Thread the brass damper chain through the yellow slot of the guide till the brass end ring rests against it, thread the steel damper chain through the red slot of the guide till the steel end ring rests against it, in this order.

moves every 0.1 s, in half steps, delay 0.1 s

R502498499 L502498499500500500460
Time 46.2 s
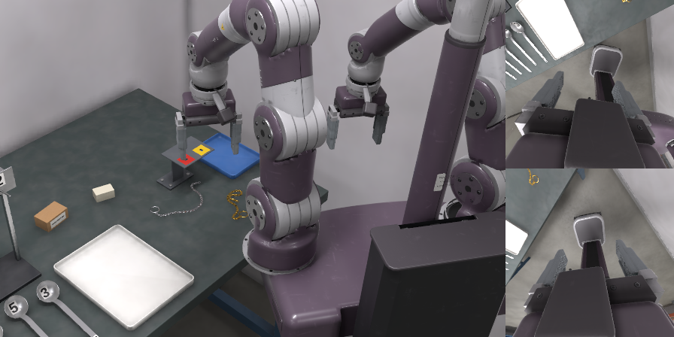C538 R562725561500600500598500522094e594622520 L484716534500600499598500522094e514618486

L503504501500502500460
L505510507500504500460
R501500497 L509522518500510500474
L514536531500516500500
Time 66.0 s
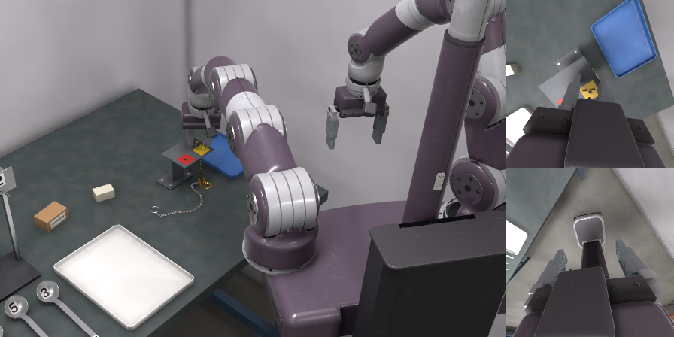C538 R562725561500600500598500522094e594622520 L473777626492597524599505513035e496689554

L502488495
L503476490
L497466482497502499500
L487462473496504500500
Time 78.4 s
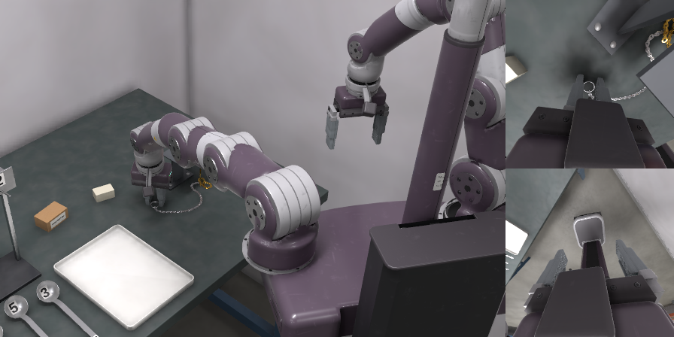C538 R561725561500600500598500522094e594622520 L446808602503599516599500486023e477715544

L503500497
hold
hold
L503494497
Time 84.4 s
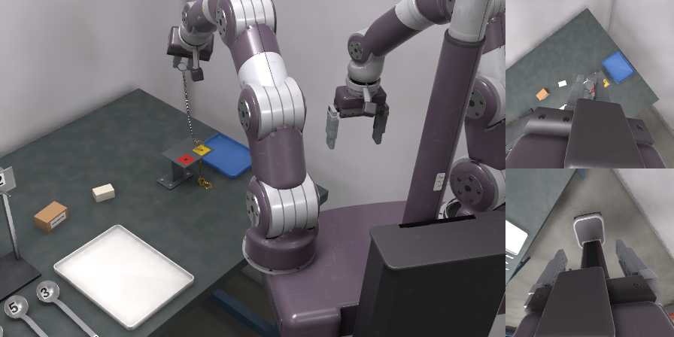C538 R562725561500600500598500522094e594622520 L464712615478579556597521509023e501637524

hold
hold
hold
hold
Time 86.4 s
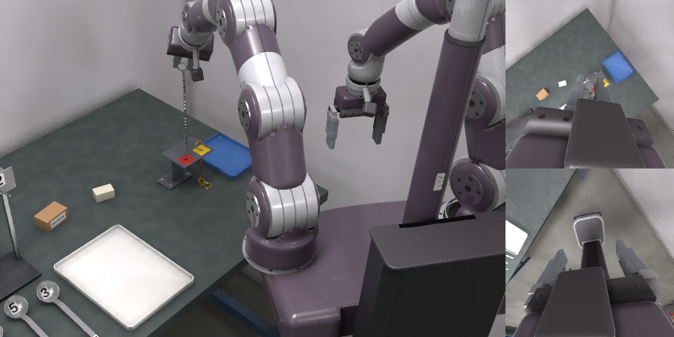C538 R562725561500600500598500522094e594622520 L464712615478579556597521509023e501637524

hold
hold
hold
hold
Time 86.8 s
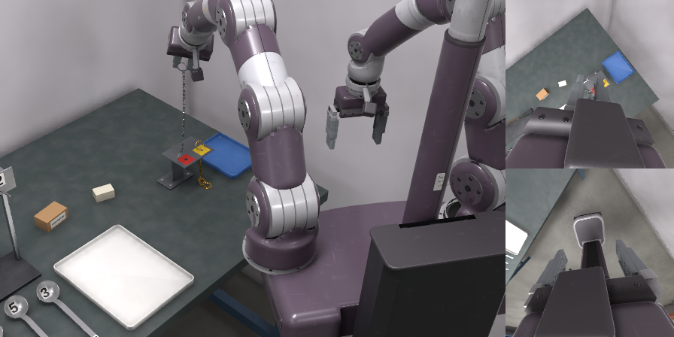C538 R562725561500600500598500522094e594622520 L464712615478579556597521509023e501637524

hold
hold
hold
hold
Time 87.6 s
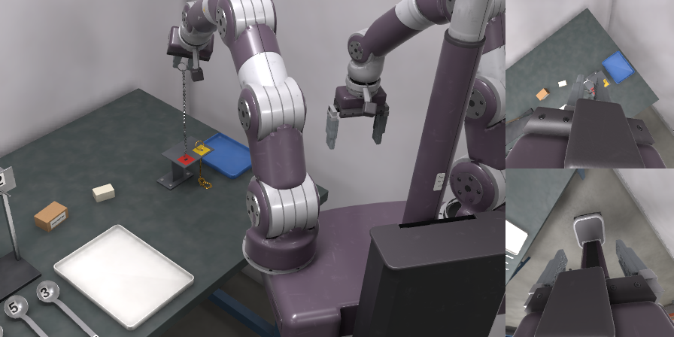C538 R562725561500600500598500522094e594622520 L464712615478579556597521509023e501637524

hold
hold
hold
hold
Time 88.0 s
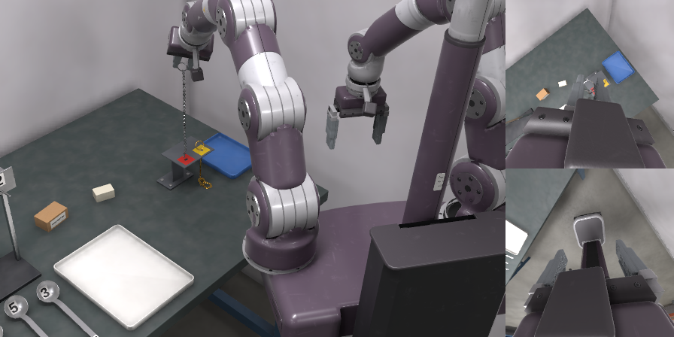C538 R562725561500600500598500522094e594622520 L464712615478579556597521509023e501637524

hold
hold
hold
hold
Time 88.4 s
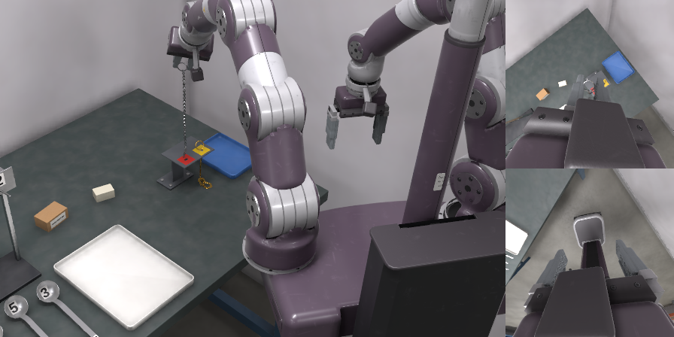C538 R562725561500600500598500522094e594622520 L464712615478579556597521509023e501637524

hold
hold
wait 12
L503498501
L503500503
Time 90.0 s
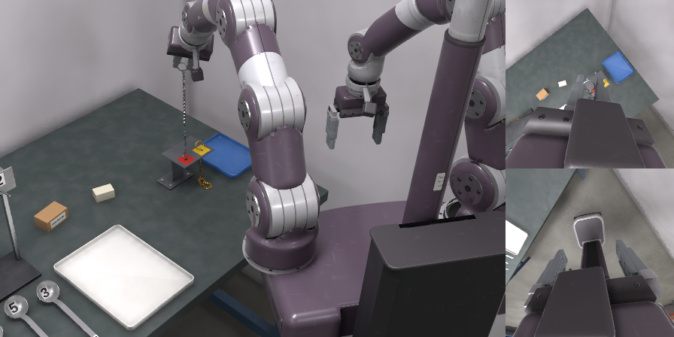C538 R562725561500600500598500522094e594622520 L464712615478579556597521509023e501637524

L506500504
L506500504
L505500502
L505500502
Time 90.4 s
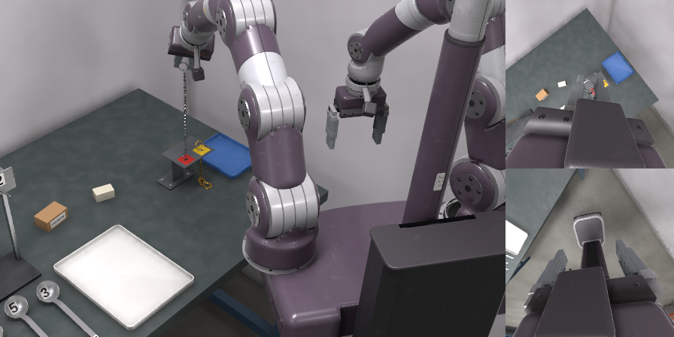C538 R562725561500600500598500522094e594622520 L465713616478580556597521509023e501637525

L506500504
hold
L503500501
hold
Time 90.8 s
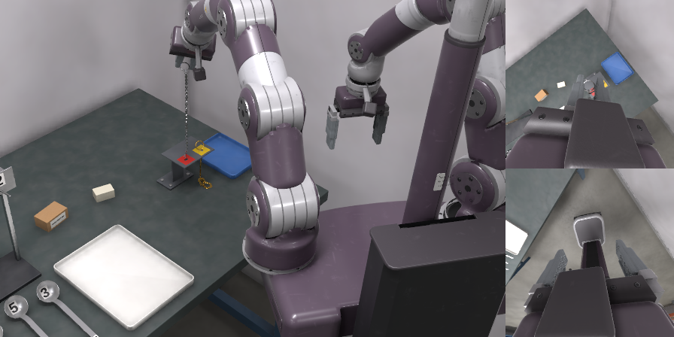C538 R562725561500600500598500522094e594622520 L466713617478580556597521509023e501638526

L502500499
hold
L501500497
hold
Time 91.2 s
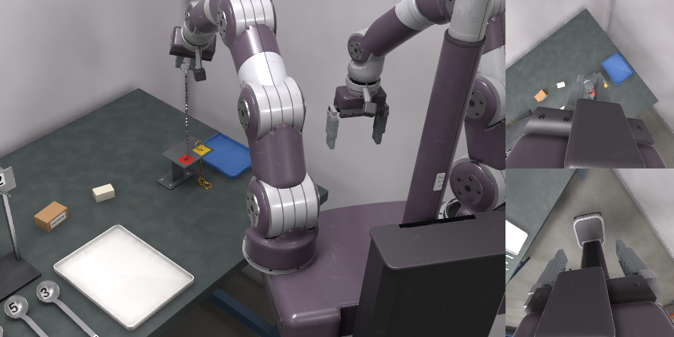C538 R562725561500600500598500522094e594622520 L466714618478579556597521509023e501638526

L503500497
L503502497
L501506497
L501512497
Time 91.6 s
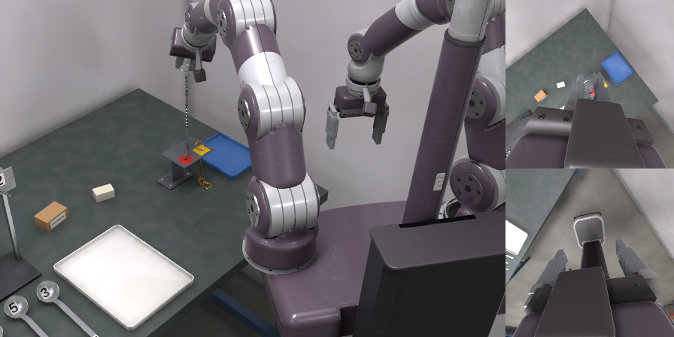C538 R562725561500600500598500522094e594622520 L466714618478579556597521509023e501638526

L500516496
L498516494
L495514493
L498514494
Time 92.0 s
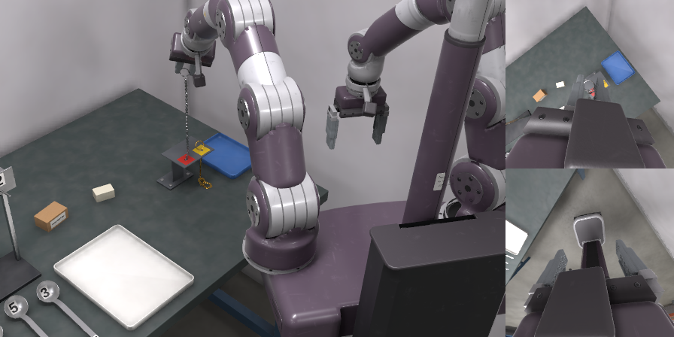C538 R562725561500600500598500522094e594622520 L465717617478579556597521509023e501639527

L498514494
L499514496
L500512496
L501510497
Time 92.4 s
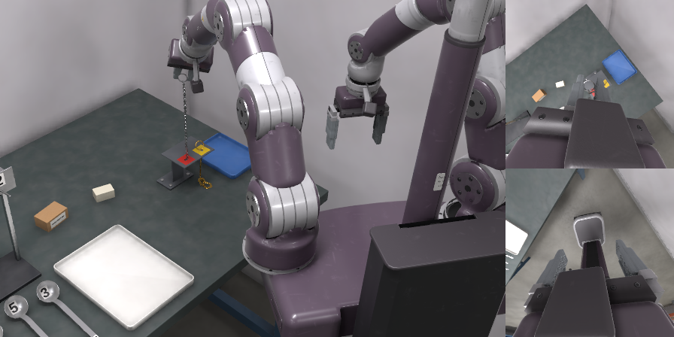C538 R562725561500600500598500522094e594622520 L464721617478579556597521509023e500640527

hold
hold
hold
hold
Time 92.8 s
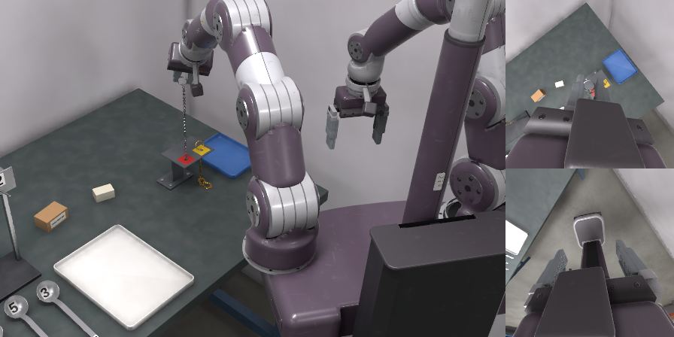C538 R562725561500600500598500522094e594622520 L464722617478579556597521509023e500641528

hold
hold
hold
hold
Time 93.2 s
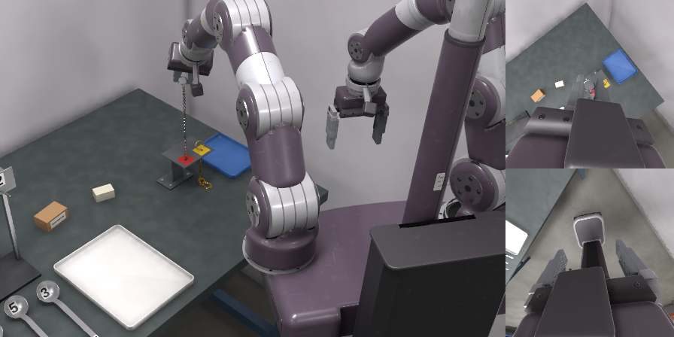C538 R562725561500600500598500522094e594622520 L464722617478579556597521509023e500641528

hold
L501504497499498498500
L501514497497496497500
L501528497494492496500
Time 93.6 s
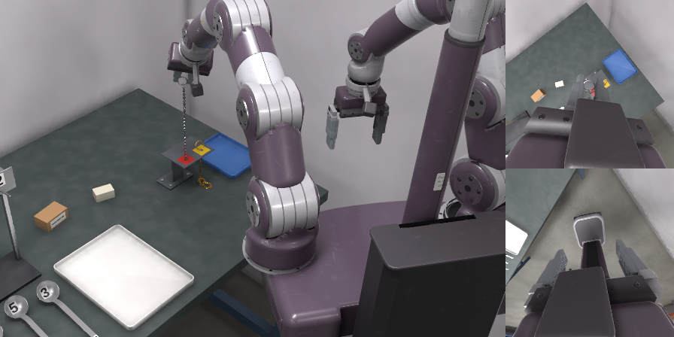C538 R562725561500600500598500522094e594622520 L464723617478580556597520510023e500641528

L500540500491490495500
L500554500488488492500
L499562498486486491500
L501566497485486489500
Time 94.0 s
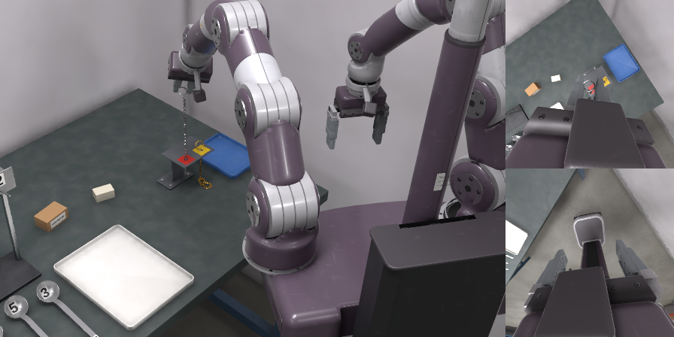C538 R562725561500600500598500522094e594622520 L464731617478584549597517515023e498646533

L501566497485486489500
L499566498486486491500
L499566496486484491500
L500566496486484491500
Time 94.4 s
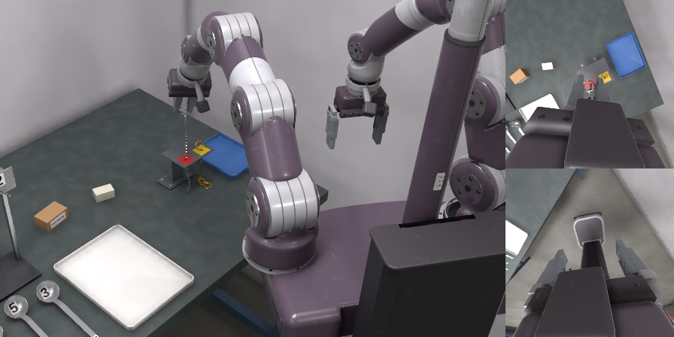C538 R562725561500600500598500522094e594622520 L463746617480591537596511524023e496656540

L501566497486486491500
L499566498486486491500
L499566496487486488500
L499562496487486490500
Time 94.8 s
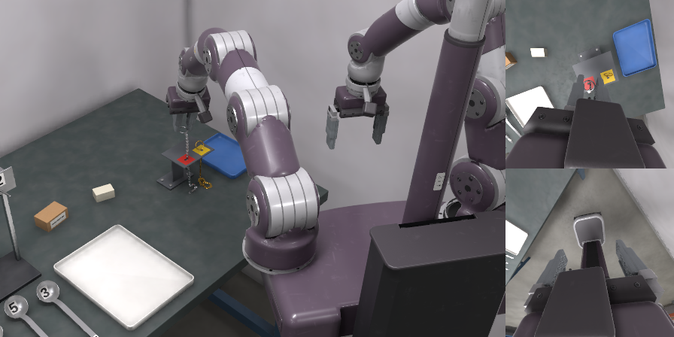C538 R562725561500600500598500522094e594622520 L463760616484596524594508533023e494669547

L501556497488488492500
L503548497491490495500
L501538497494494496500
L501528497
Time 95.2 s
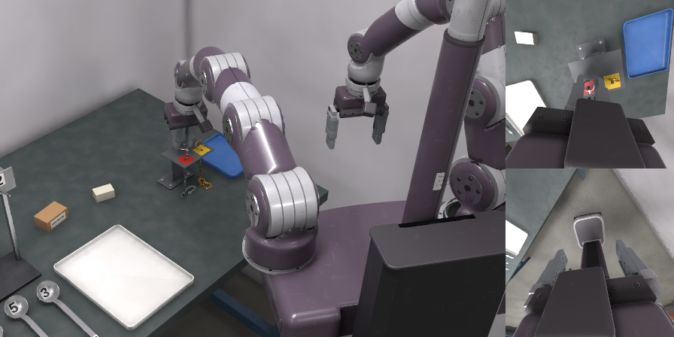C538 R561725561500600500598500522094e594622520 L463773616488598515591505541023e492682551

L502516499
L502508499500500500500
L501504497
hold
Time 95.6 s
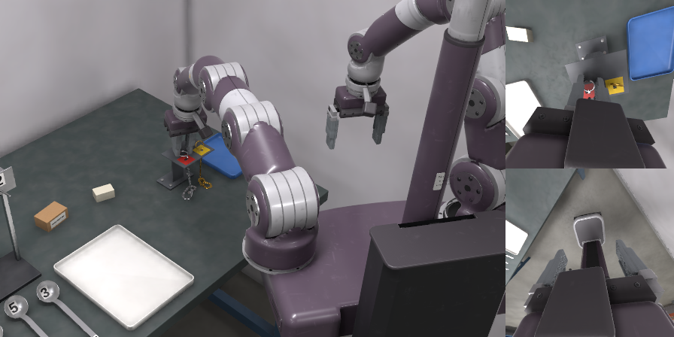C538 R561725561500600500598500522094e594622520 L463777616489599513590504542023e492687552

hold
hold
hold
hold
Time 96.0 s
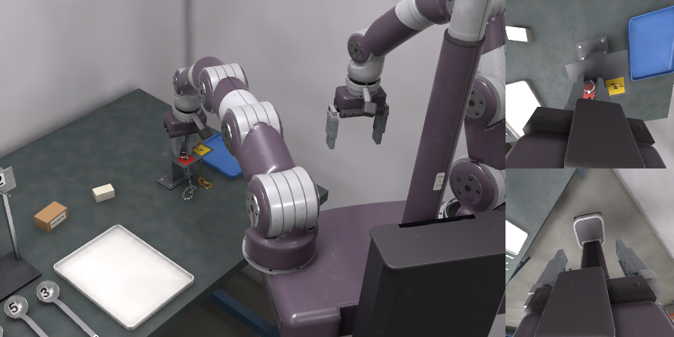C538 R561725561500600500598500522094e594622520 L463778616489599513590504542023e491688552

hold
hold
hold
hold
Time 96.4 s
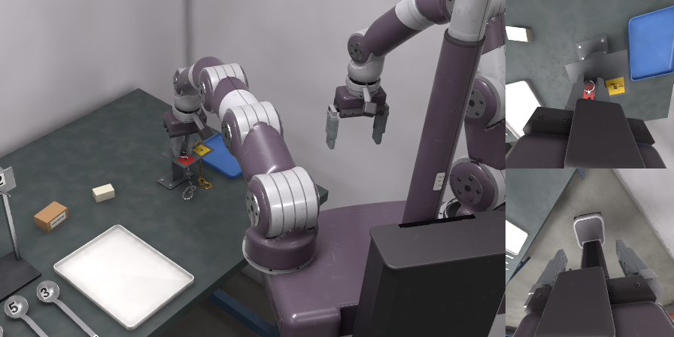C538 R562725561500600500598500522094e594622520 L463778616489599513590504542023e491688552

L504498499500500500512
hold
hold
hold
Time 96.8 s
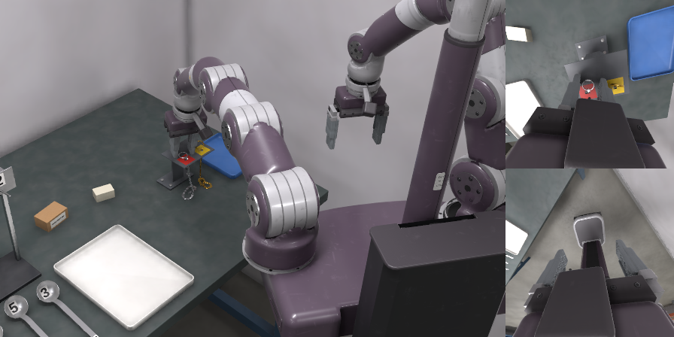C538 R562725561500600500598500522094e594622520 L463778616489599513590504542035e492688552

hold
L501492497
L502484495
L505470490
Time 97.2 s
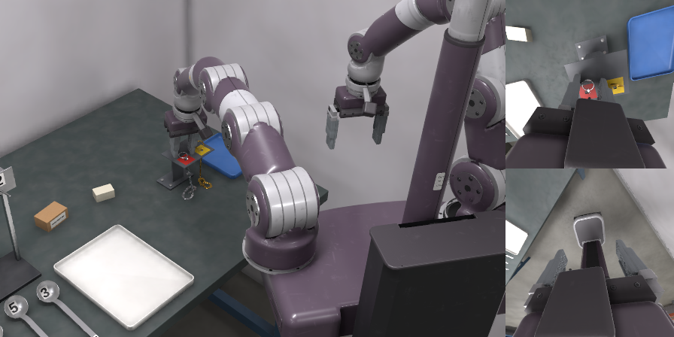C538 R561725561500600500598500522094e594622520 L463777616489599513590504542035e492688552

L509456484
L512440476
L515428466
L518420459
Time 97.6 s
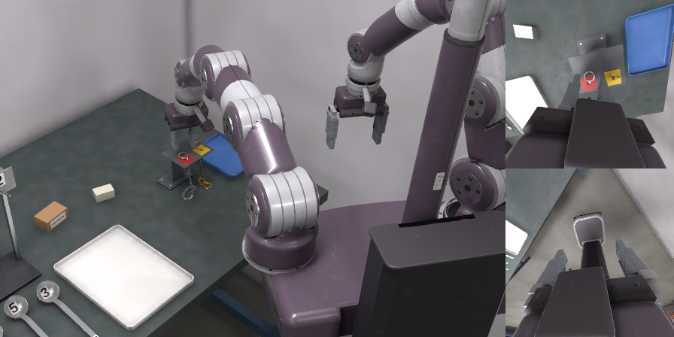C538 R561725561500600500598500522094e594622520 L464769613489599513590504542035e492678549

L520422451
L520432451
L515444457
L513458467
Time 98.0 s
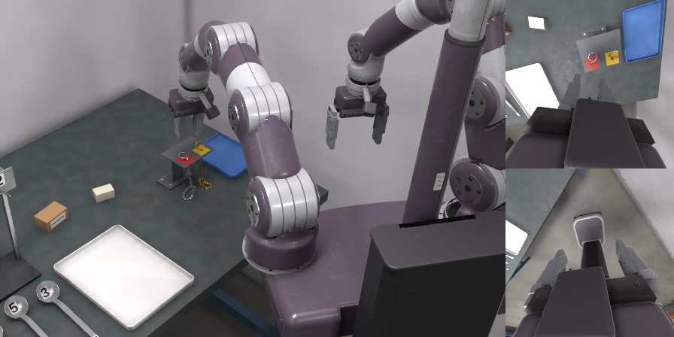C538 R562725561500600500598500522094e594622520 L468754605489598514591504542035e495660542

L508472477
L506484487
hold
hold
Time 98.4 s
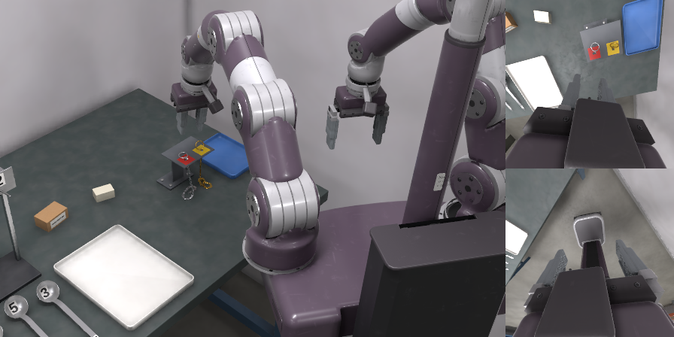C538 R562725561500600500598500522094e594622520 L469748600489599513591504542035e497653538

L501498497
hold
hold
hold
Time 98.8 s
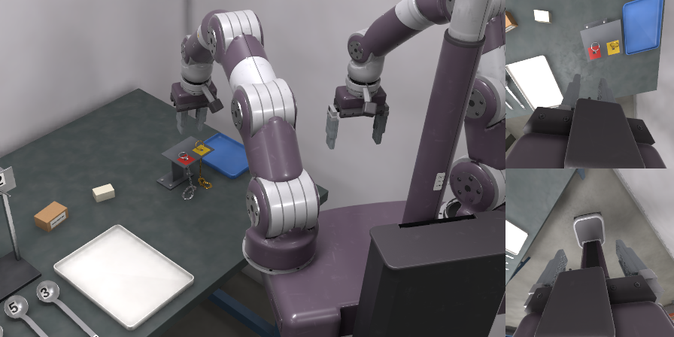C538 R562725561500600500598500522094e594622520 L469748600489599513591504542035e497653538

hold
hold
hold
hold
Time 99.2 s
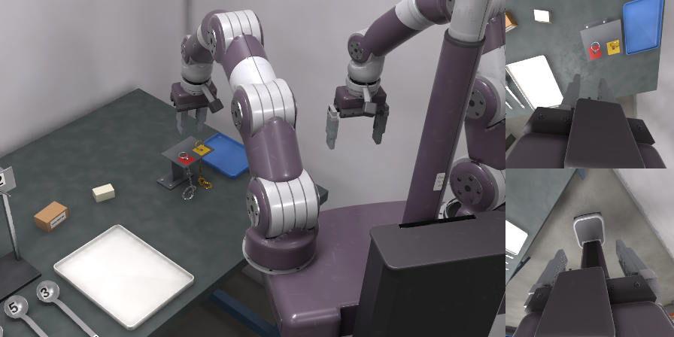C538 R562725561500600500598500522094e594622520 L469748600489599513591504542035e497653538

done
